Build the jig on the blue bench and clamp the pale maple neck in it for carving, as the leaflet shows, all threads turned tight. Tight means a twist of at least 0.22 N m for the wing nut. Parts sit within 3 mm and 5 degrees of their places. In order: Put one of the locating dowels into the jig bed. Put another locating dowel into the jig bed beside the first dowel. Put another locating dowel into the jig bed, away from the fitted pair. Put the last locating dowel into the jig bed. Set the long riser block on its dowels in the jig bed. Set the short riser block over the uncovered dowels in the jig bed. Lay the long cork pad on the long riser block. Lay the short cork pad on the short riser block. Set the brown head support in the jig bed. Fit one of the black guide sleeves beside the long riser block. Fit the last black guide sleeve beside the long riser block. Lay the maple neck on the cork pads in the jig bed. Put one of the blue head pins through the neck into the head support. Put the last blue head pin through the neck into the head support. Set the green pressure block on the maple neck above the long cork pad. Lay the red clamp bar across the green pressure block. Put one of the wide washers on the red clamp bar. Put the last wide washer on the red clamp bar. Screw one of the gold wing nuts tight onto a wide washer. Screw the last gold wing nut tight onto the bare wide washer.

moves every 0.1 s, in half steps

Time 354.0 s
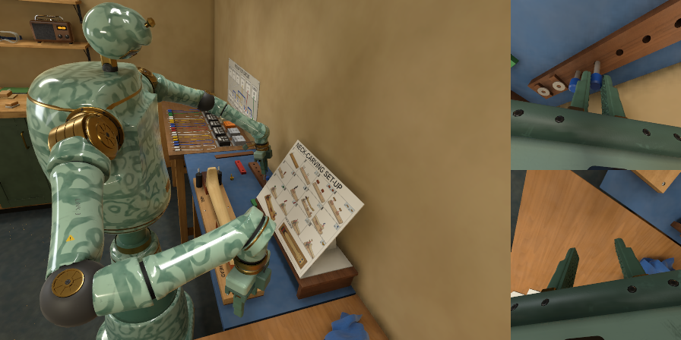C531 R503652351500600500547500588053e438602319 L525686555519598492543499590016e449603562

L495416482498504500500
L492406457498506498500
L486404429498510498500
L480404404497516496500
L478412390495518497500
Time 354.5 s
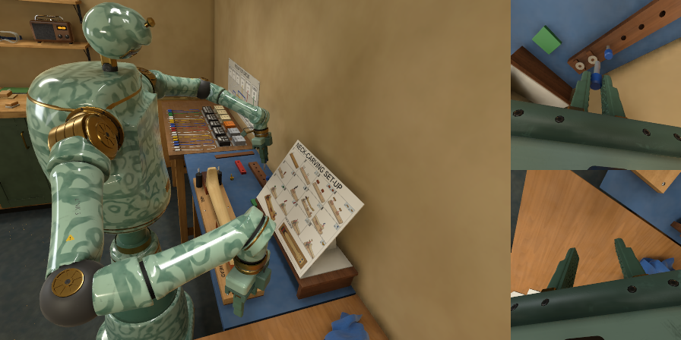C531 R503652351500600500547500588053e438602319 L522662538521597489551499586016e445591570

L475436384495518497500
L475460382495518497500
L477482382495520497500e527494480
L477494382495520497500
L475498382495518495500
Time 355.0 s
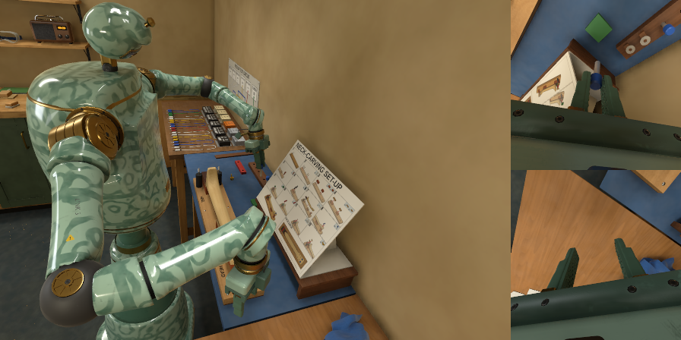C531 R503652351500600500547500588053e438602319 L516654508522596482564499577016e450588566

L475498382495518495500
L475498384495518497500
L475498384495518497500
L473500385493518497500
L473498385493520495500
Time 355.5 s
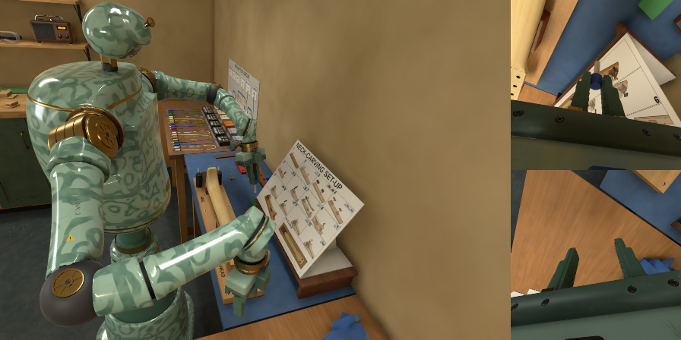C531 R503652351500600500547500588053e438602319 L509655477522594475576500565016e460592554

L473498385495518495500
L475498384495518497500
L475498384495518497500
L475498384493518497500
L473498387493518497500
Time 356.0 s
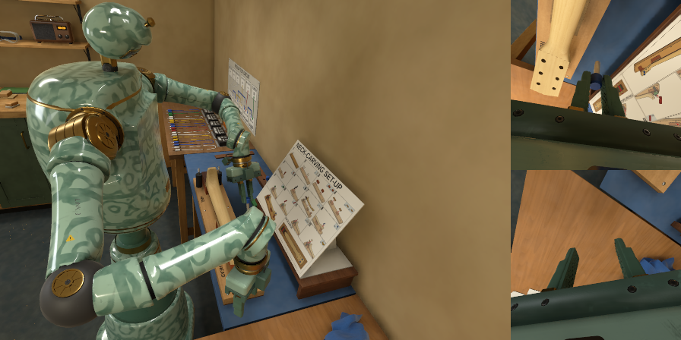C531 R503652351500600500547500588053e438602319 L503654447520592467586500552016e470596535

L473498387493518497500
L473498385493518497500
L473498385493518497500
L476496388493518497500
L477496396493516497500
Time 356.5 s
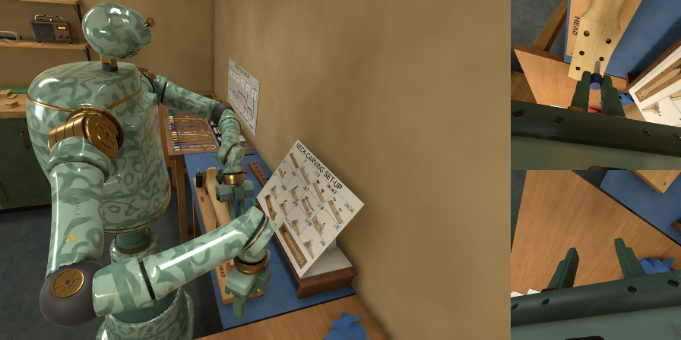C531 R503652351500600500547500588053e438602319 L496654417516590460593500537016e474599512

L480498416495514497500
L485502441496510499500
L494512471
L499518492
L498514500
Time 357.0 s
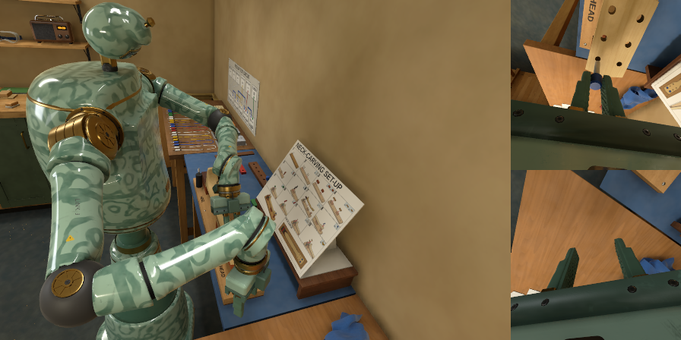C531 R503652351500600500547500588053e438602319 L493657406514589457595500532016e473602500

hold
hold
L500498502
hold
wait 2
L500498502
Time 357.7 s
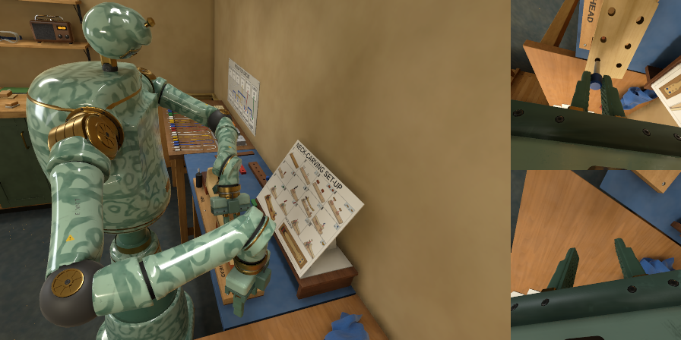C531 R503652351500600500547500588053e438602319 L493657406514589457595500532016e473602500

hold
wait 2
L498500500
L498504498
L499506496502500500500
L501506496
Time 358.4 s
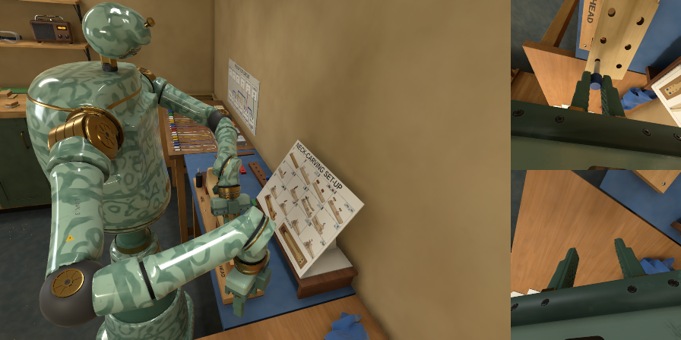C531 R503652351500600500547500588053e438602319 L494658406514589457595500532016e473602500

L502506498
L500508498
L500508498
L500508498
L500508498
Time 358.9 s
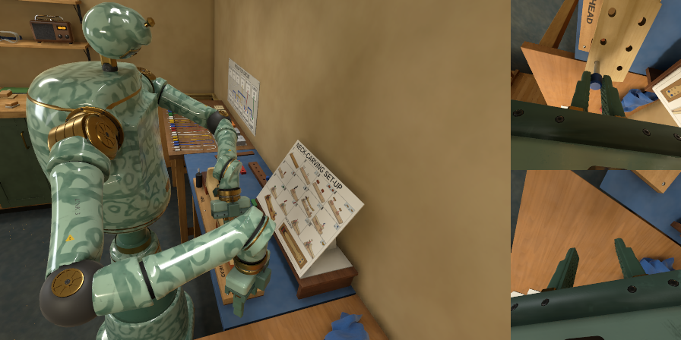C531 R503651351500600500547500588053e438602319 L494660405514589458595500532016e472603499

L500510498
L500508498
hold
L498502500
hold
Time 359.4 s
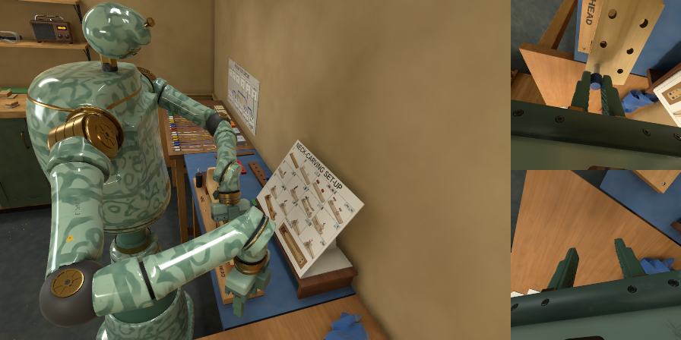C531 R503652351500600500547500588053e438602319 L494662405514589458595500532016e472605498

L498502498
L500506498
L500508498
L500508498
L500508498
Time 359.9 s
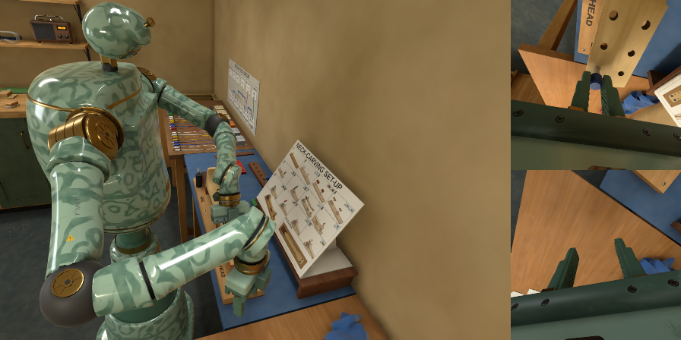C531 R503652351500600500547500588053e438602319 L494663404514589458595500532016e471605497

L500508498
L500508498
L500508498
L499510496
L499508496
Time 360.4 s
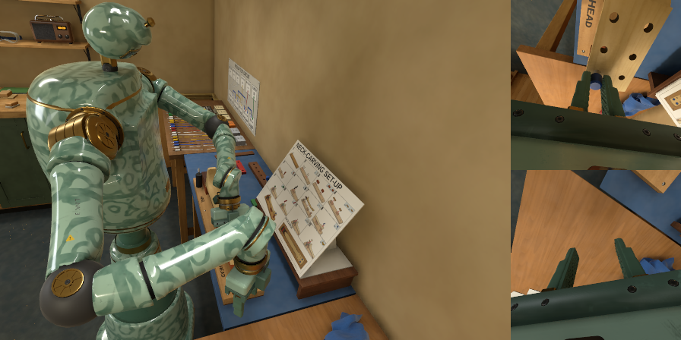C531 R503652351500600500547500588053e438602319 L494666404514589458595500532016e470607496

L500508498
L500508498
L500510498
L500508498
L500506498
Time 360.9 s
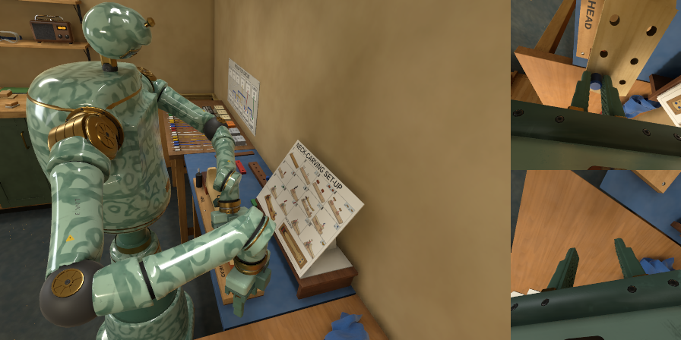C531 R503652351500600500547500588053e438602319 L494668403514589458595500532016e470608495

hold
hold
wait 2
L498500500500502500512
hold
L500500500500500500500
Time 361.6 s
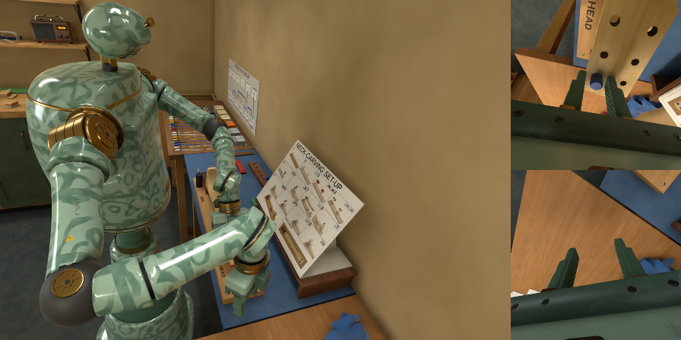C531 R503652351500600500547500588053e438602319 L494669403514589458595500531028e470608495

hold
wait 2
L498492502
L497480505
L497468507
L499462504
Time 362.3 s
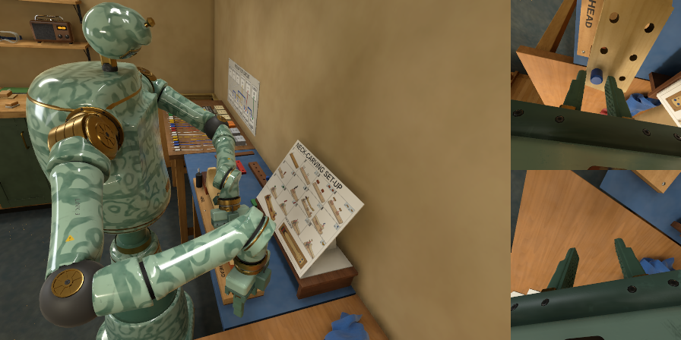C531 R503652351500600500547500588053e438602319 L494665404514589458595500531028e471607496

L502454514500498500500
L507442533502496500500e519460534
L515448560504494501506e520458554
L523470588505490503500e513470575
L528490607505488503500
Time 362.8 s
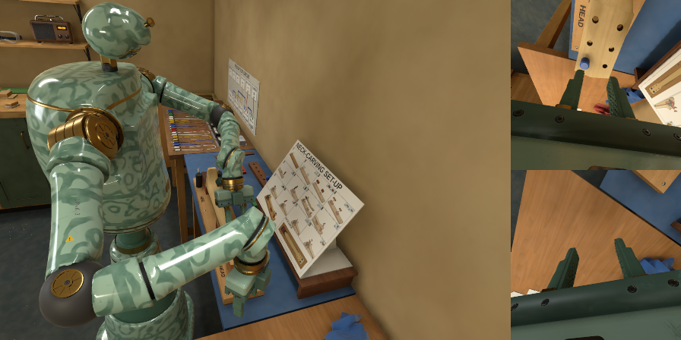C531 R503652351500600500547500588053e438602319 L497654415516590460593499536034e475598508

L529498615505488503500
L528502619507488503500
L528502619507488503500
L528502619507486503500
L530502619507486503500
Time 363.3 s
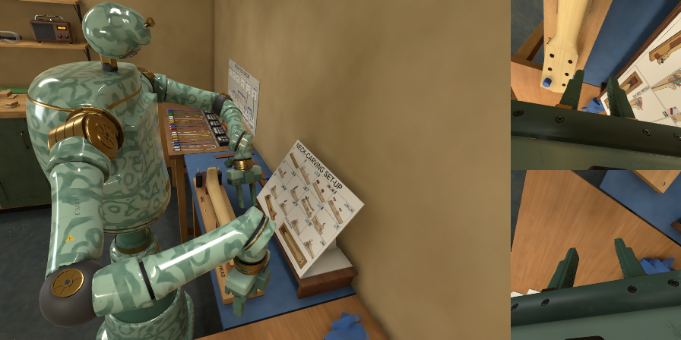C531 R503652351500600500547500588053e438602319 L504654446518592466589500546034e471595532

L529500617507488503500
L527500617507488503500
L527500615505486503500
L527502615505486503500
L527502617507486503500
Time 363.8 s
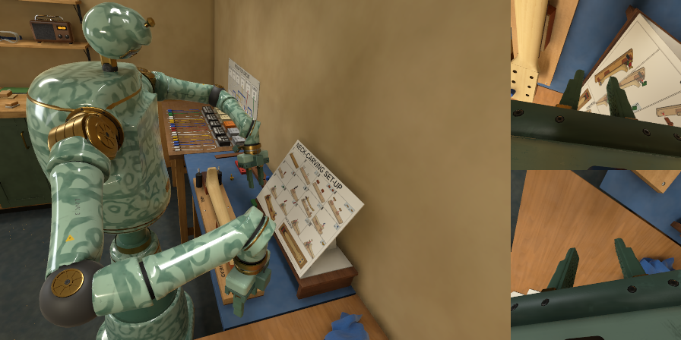C531 R503652351500600500547500588053e438602319 L512654476519594473583500556034e463592551

L527500617507488503500
L529502617505488505500
L527504615505486505500
L527520615507486503500
L527544615507488503500
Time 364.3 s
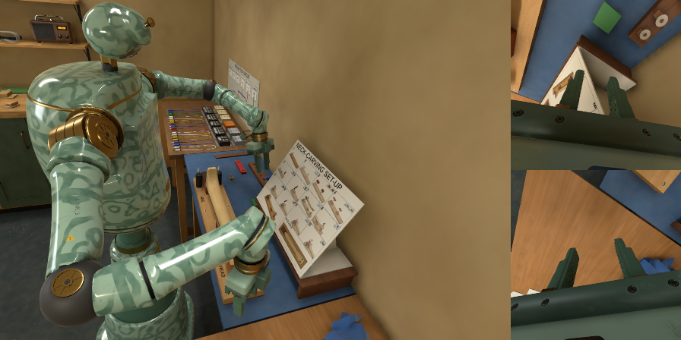C531 R503651351500600500547500588053e438602319 L519655507519596479575500566034e454591563

L527566615505488503500
L527580617505486503500
L527586613505486503500
L524586608505488503500
L519574586504490501500
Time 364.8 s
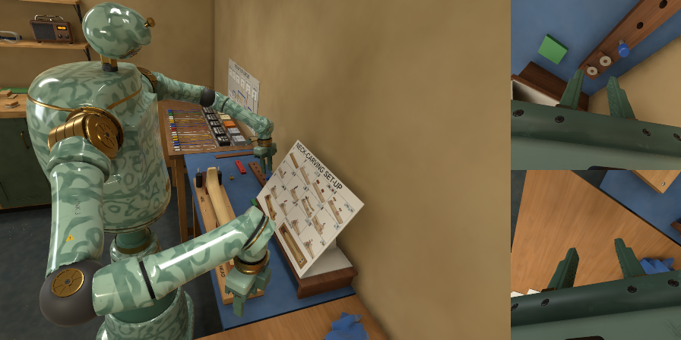C531 R503651351500600500547500588053e438602319 L526676537516597484568500574034e451599562

L513556561504492501500
L509532531
L504512512
L500502502
hold
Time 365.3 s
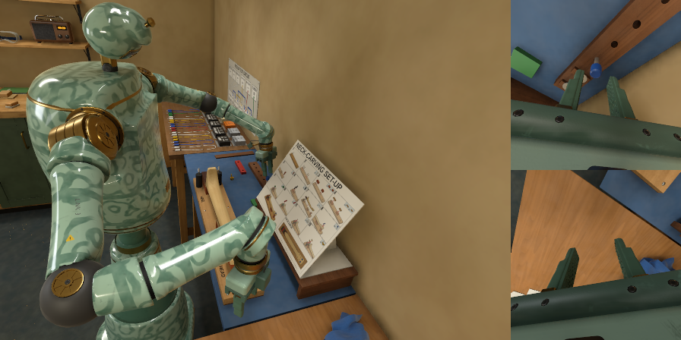C531 R503652351500600500547500588053e438602319 L528684546516598486565500576034e452603559

L500500498
hold
hold
L500500498
L499500496
L500500498
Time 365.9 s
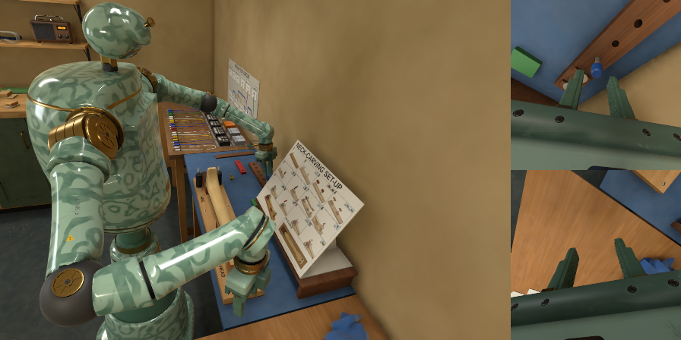C531 R503652351500600500547500588053e438602319 L528684545516598487565500576034e453604558

hold
hold
L500506500
L500512500
L500522498
L500526500502500500500
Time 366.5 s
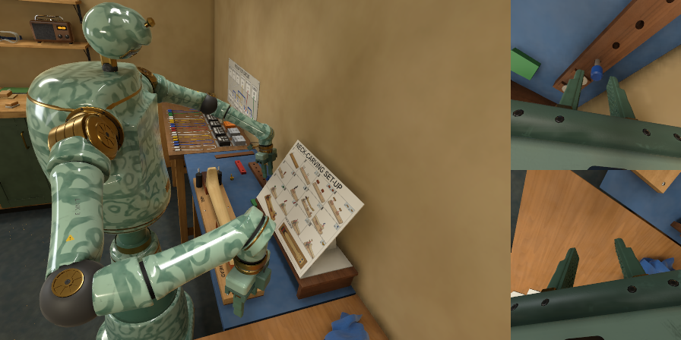C531 R503652351500600500547500588053e438602319 L529687545516598487565500576034e453605557

L498524500
L498516500
L500510500
L500504500500500500466
L500500500
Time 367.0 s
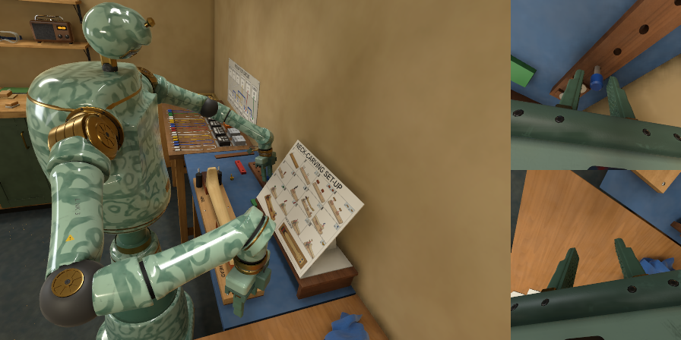C531 R503652351500600500547500588053e438602319 L528691545516598487565499576033e454607555

hold
hold
hold
hold
L500496500e500492502
L500482500e499482510
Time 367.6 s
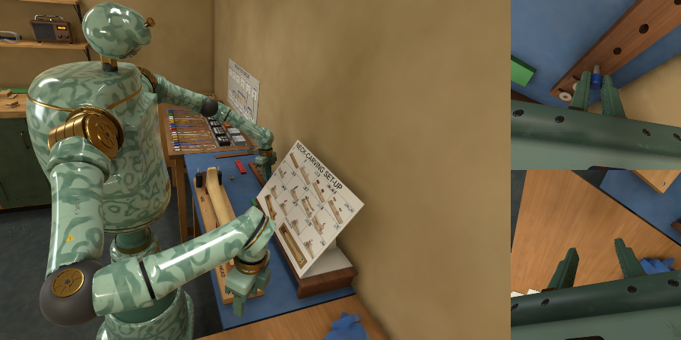C531 R503651351500600500547500588053e438602319 L529690545516598487565499576017e454607555

L496462501
L485436494498502498500
L468414487498506498500
L443400470495510497500
L422400449493514497500
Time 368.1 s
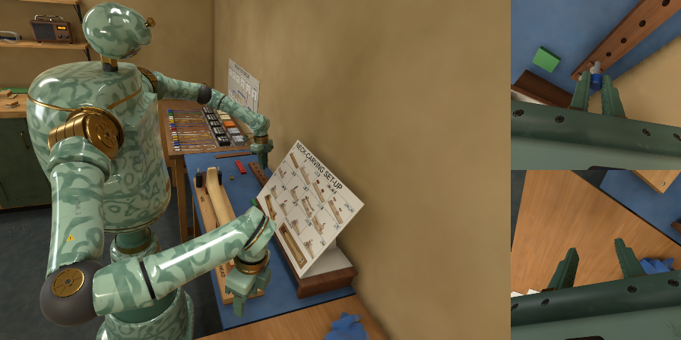C531 R503652351500600500547500588053e438602319 L520671541518597485568498573017e446597567

L415404428493518495500
L418414411491520495500
L431440399492520497500
L442468391492518497500
L455488383493518497500
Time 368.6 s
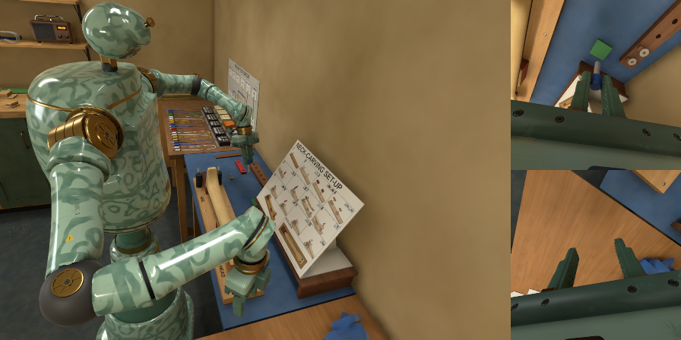C531 R503652351500600500547500588053e438602319 L502655516520595477579499561017e437590575

L464496380493516497500e537508476
L472498379493514497500
L478498378493514497500
L484500377493514497500
L492498378493512497500
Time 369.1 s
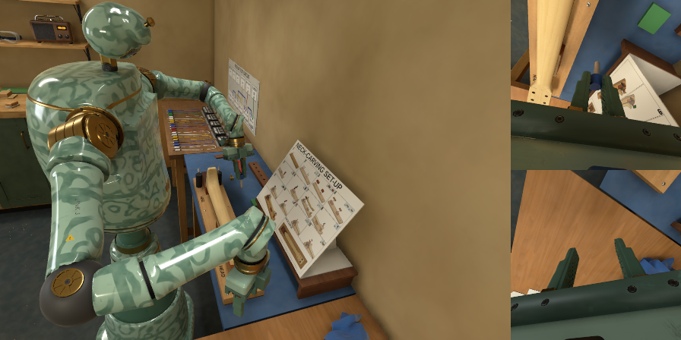C531 R503652351500600500547500588053e438602319 L496655484519593469586499550017e450594565

L496498377493512497500
L498498379495512497500
L502498378495512497500
L506496378493510497500
L509496379494510499500
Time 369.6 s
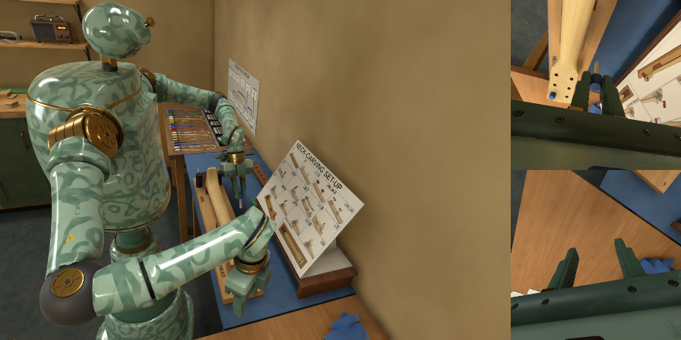C531 R503652351500600500547500588053e438602319 L497655452517591463591500541017e465599543

L511498381496508499500
L513498381495508497500
L515498381495508497500
L517496382493508497500
L518496388493508497500
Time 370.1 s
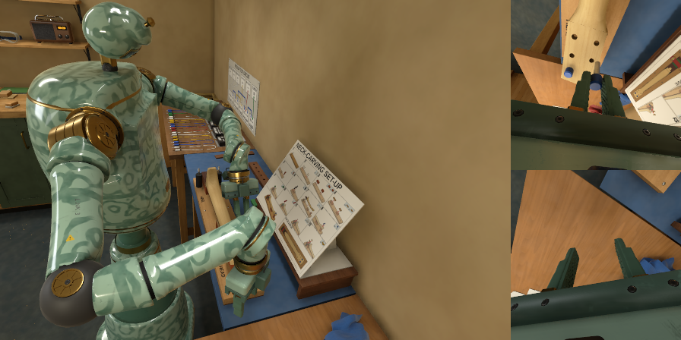C531 R503652351500600500547500588053e438602319 L501654421515590459594500534017e473601515

L515498411496506499500
L511502436498504498500
R498498502 L507510467
L504516489
L502512502
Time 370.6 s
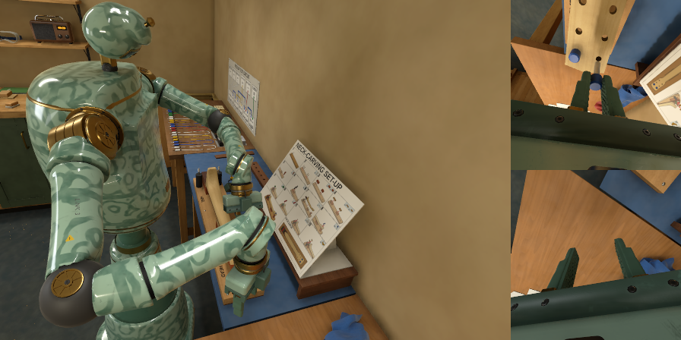C531 R503651351500600500547500588053e438602319 L503657409515589457595499531017e473603501

hold
hold
L498500500
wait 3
L498500502
hold
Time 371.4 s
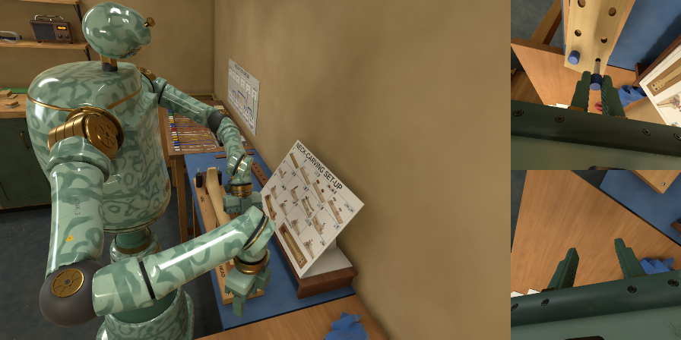C531 R503651351500600500547500588053e438602319 L503657409515589457595499531017e473603501

hold
L500498502
hold
L500500500
L500504498
L500506498
L500506498
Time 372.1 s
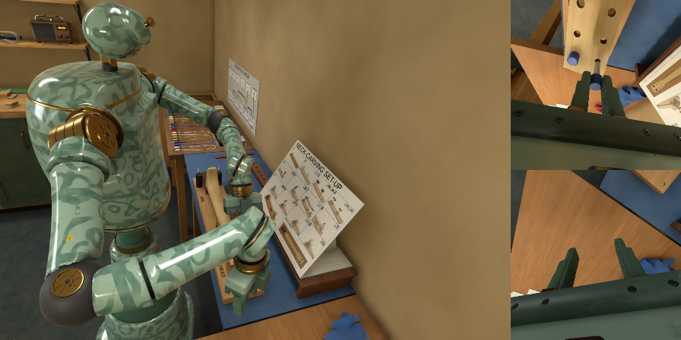C531 R503651351500600500547500588053e438602319 L503658409515589457595499531017e472603501

L500506498
L500508498
L500508498
L502508498
L502508498
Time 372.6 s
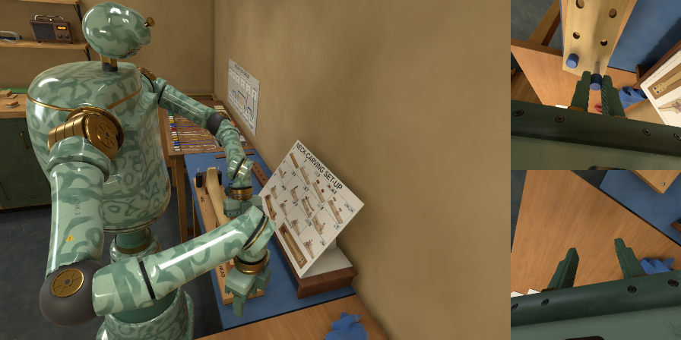C531 R503651351500600500547500588053e438602319 L503660408515589457595499532017e472605500

L500510498
hold
L498504500
hold
L498502500
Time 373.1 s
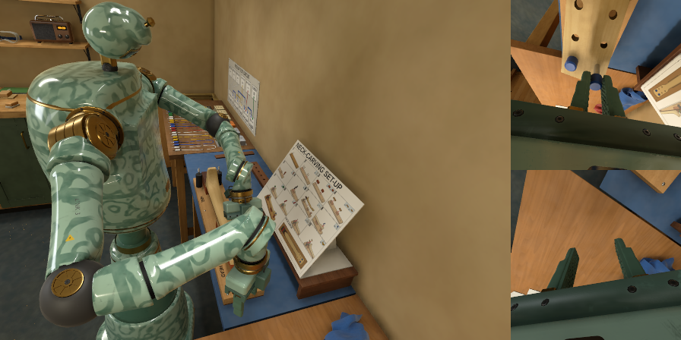C531 R503651351500600500547500588053e438602319 L503662408515589457595499532017e471606499

L498504500500502502500
L498506500
L500508498
L500510498
L500508498
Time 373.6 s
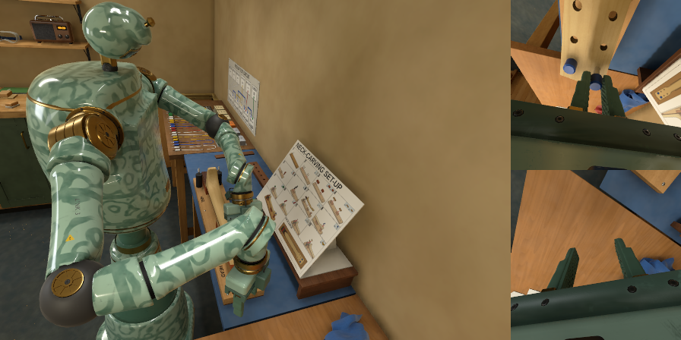C531 R503651351500600500547500588053e438602319 L503664407514589457595500531017e471607498

L500508498
L500508498
L500508498
L500508498
L500508498
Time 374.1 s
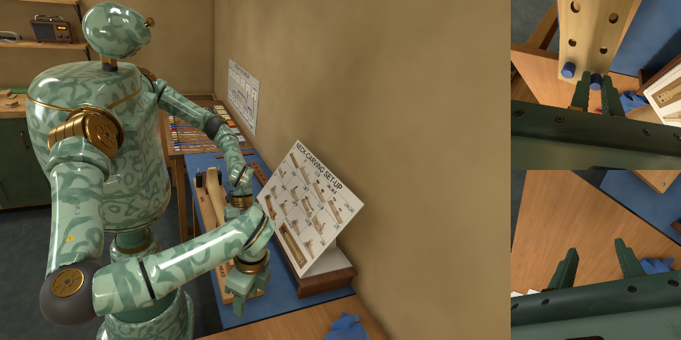C531 R503651351500600500547500588053e438602319 L504666407514589457595500531017e470608497

L500508498
L500508498
L500508498
L500508498
L500506498
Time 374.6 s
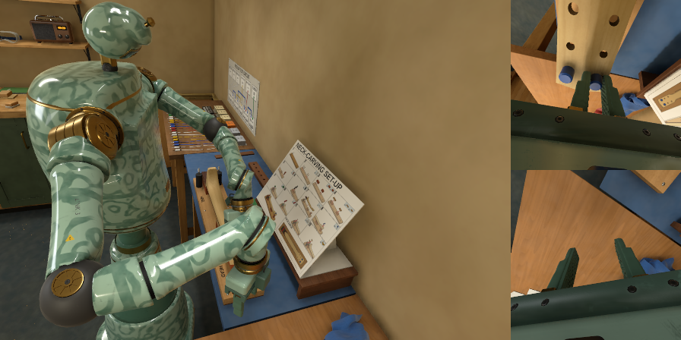C531 R503651351500600500547500588053e438602319 L504669406514589457595500531017e469609496

hold
L498500500
hold
hold
L498500500500500500511
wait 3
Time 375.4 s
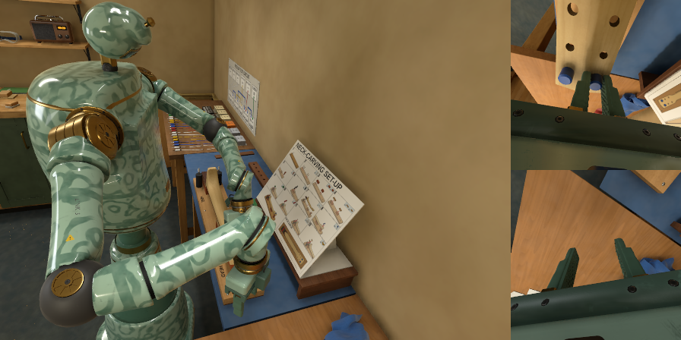C531 R503651351500600500547500588053e438602319 L504669406514589457595500531023e469609496

hold
hold
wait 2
L498494502
L497480507
L499466506
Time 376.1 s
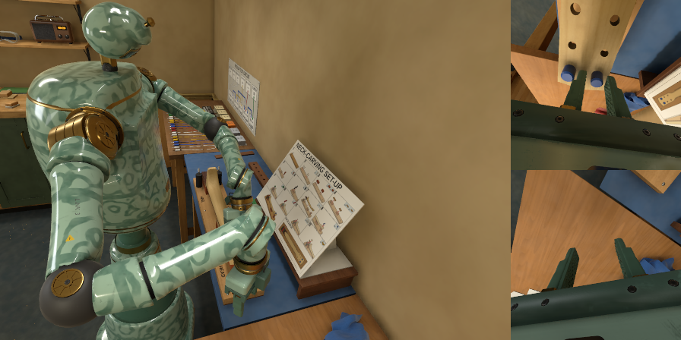C531 R503651351500600500547500588053e438602319 L503666407514589457595500531028e470609497

L501460506500498500500
L502454516502492500500
L505444538504484501500
L510450567507472505536e520456554
L516474599511458506500
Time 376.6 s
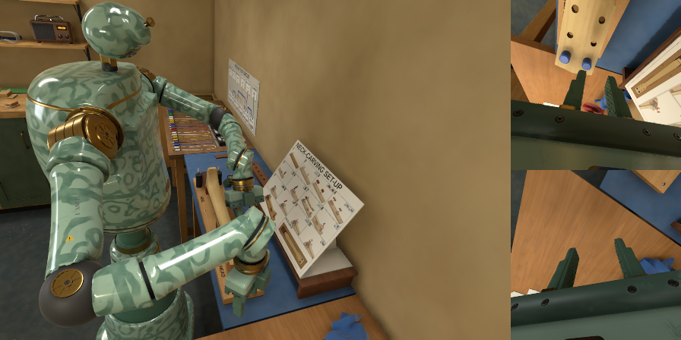C531 R503651351500600500547500588053e438602319 L505654417519591463589500545044e474601505

L519494618513450508500
L519500627514446510500
L517502629514444512500
L517504629512444514500
L517502627510444515500
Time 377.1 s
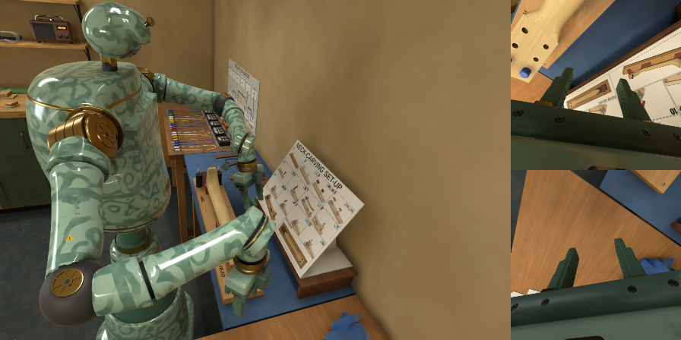C531 R503651351500600500547500588053e438602319 L510654449523596483557501582064e474594524

L515502627510444515500
L515502627508444515500
L513502628507444517500
L513500628505444518500
L512500626503444518500
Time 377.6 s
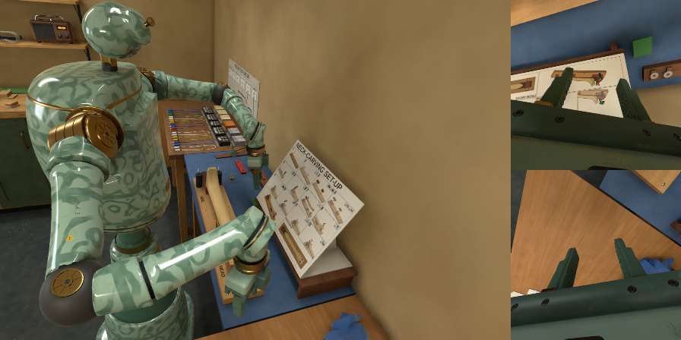C531 R503651351500600500547500588053e438602319 L513655482513599498510501599064e469588542

L512500624502444516500
L513500619500446516500
L511502603498452514500
L508504580497464510500
L503520550499478506500
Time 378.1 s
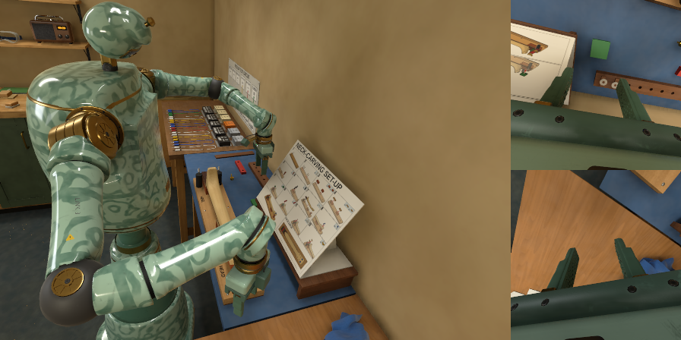C531 R503651351500600500547500588053e438602319 L516655508502600499469501595064e462586554

L501546522501490504500
L501570506
L500582500
L498588500
L498588498
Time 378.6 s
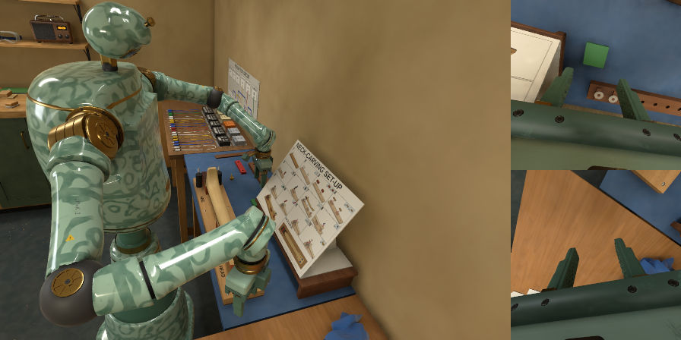C531 R503651351500600500547500588053e438602319 L516675510500600500467500594064e462595551

L498588498
L500588498500500498500
L500576500
L500556500
L500532500
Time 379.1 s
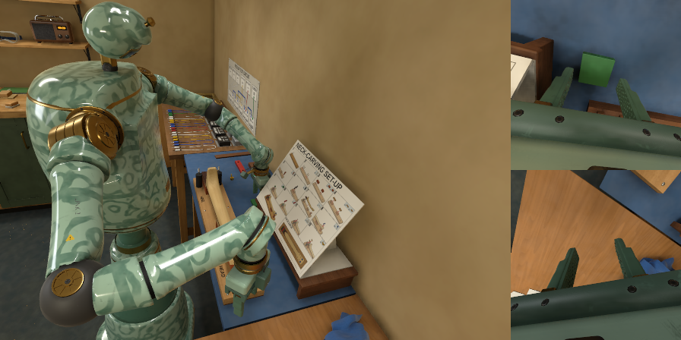C531 R503651351500600500547500588053e438602319 L516695510500600500467500594064e461607544

L498514500
hold
hold
L500498500
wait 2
L500498498
hold
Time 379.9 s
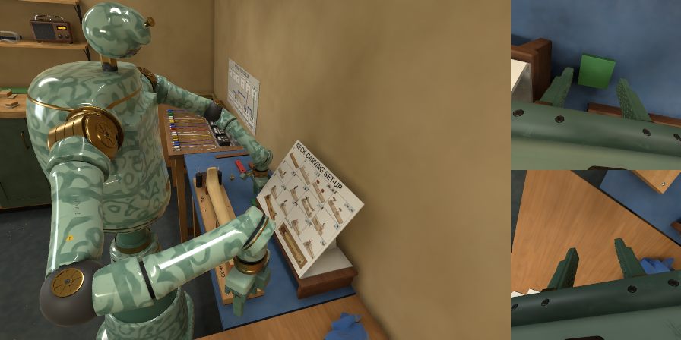C531 R503651351500600500547500588053e438602319 L516695510500600500467500594064e461608544

L500498500
hold
hold
L500510500502498500500
L500522500
L498530498
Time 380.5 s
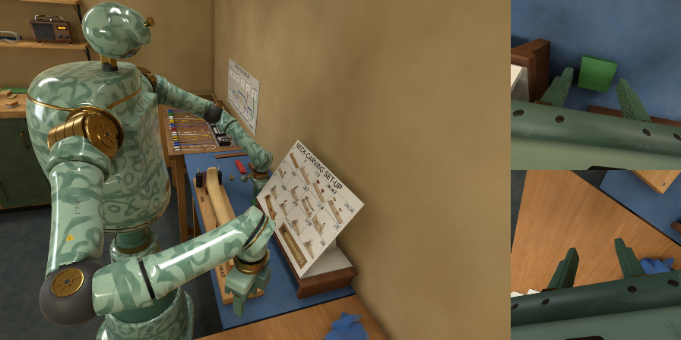C531 R503651351500600500547500588053e438602319 L516698510500600500466500594064e461609542

L498528500
L500518500
hold
hold
L498500500500500500460
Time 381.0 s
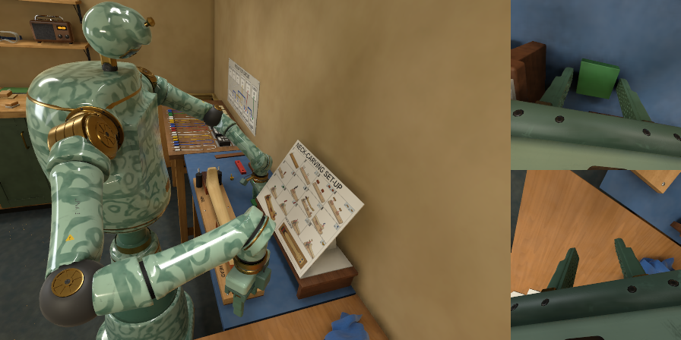C531 R503651351500600500547500588053e438602319 L516702510501600501466500594064e461612540

L498500500500500500460
L498500500500500500460
L500500502500500500490
L500500502500500500490
L500500500500500500490
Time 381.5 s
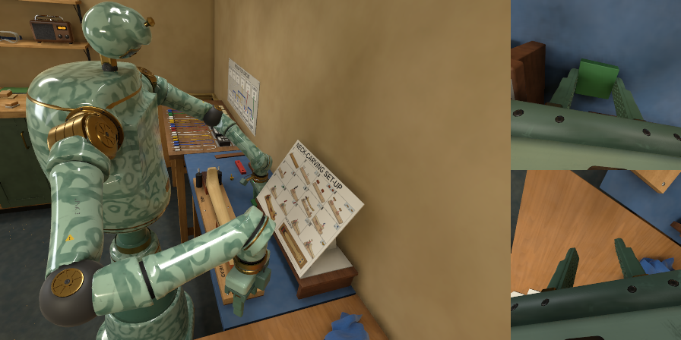C531 R503651351500600500547500588053e438602319 L516702510501600500466500594049e461612540

L498496500
L498484500
L500466500e506476515
L500440498e510462525
L500418500
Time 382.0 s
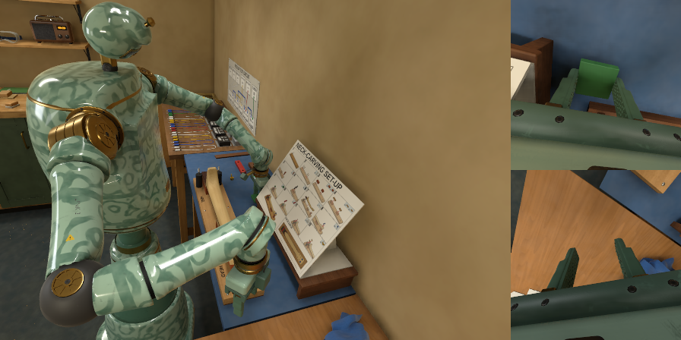C531 R503652351500600500547500588053e438602319 L516693510501600501466500594049e462607544

L500408500
L500404500500498502500
L500404500
L500404500
L500406500
